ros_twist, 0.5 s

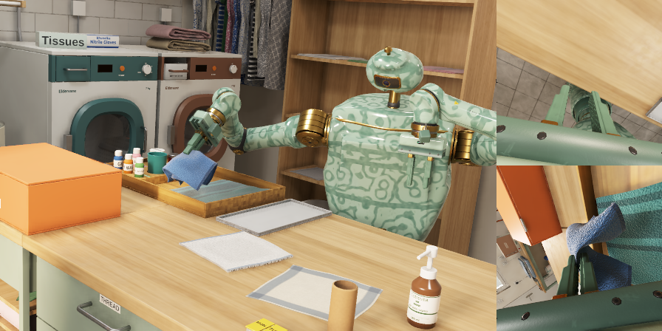R 364 -559 149, 66 -29 -69, -63 30 -72, 5. L 433 107 173, 1 1 -100, -19 -98 -1, 30. Base. Camera 2073 133 545, -93 -28 -22, -30 95 8

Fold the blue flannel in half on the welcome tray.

right_twist: {linear: {x: 0.001, y: 0.000, z: 0.001}, angular: {x: -0.02, y: -0.05, z: 0.00}}
right_gripper: {position: 0.005}
left_twist: {linear: {x: 0.000, y: 0.000, z: 0.000}, angular: {x: 0.00, y: 0.00, z: 0.00}}
left_gripper: {position: 0.030}
cmd_vel: {linear: {x: 0.000, y: 0.000}, angular: {z: 0.000}}
